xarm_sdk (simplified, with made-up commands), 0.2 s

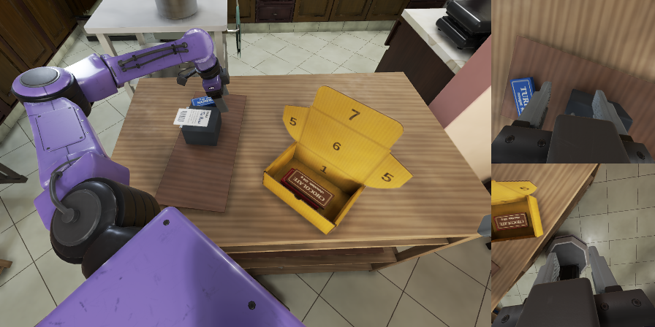R 378 -164 1171, 21 0 -98, 0 -100 0, 46. L 520 486 939, 25 -10 -96, -75 -65 -12, 64. Base. Head 40 56. Camera 104 46 1453, 43 36 -83, 64 -77 0
right.set_servo_cartesian([377.6, -164.4, 1170.9, -179.9, -11.8, 0.1])
right.set_gripper_position(419)
left.set_servo_cartesian([520.3, 486.2, 938.6, -172.7, -13.8, -50.6])
left.set_gripper_position(578)
base.move(0.0, 0.0, 0.0)
head.move(39.7, 56.2)

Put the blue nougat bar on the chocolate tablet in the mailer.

right.set_servo_cartesian([377.9, -164.5, 1170.8, -179.9, -11.8, 0.1])
left.set_servo_cartesian([539.2, 559.6, 939.3, -172.2, -17.4, -41.2])
